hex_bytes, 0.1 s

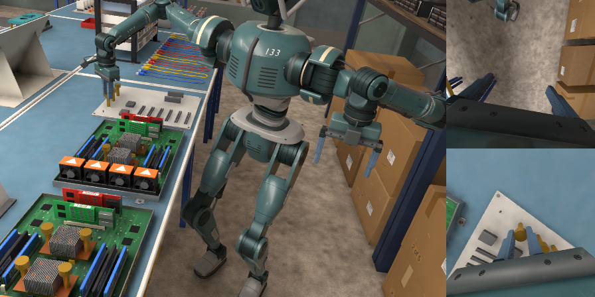R -386 627 1409, 0 100 0, -70 0 72, 24. L 345 461 773, 0 100 0, 94 0 -34, 110. Base. Camera 679, 6 50 86, 99 -12 0

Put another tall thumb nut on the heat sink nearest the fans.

7FF7FA7B88007FF7F1FFF800800800800800800000800800800
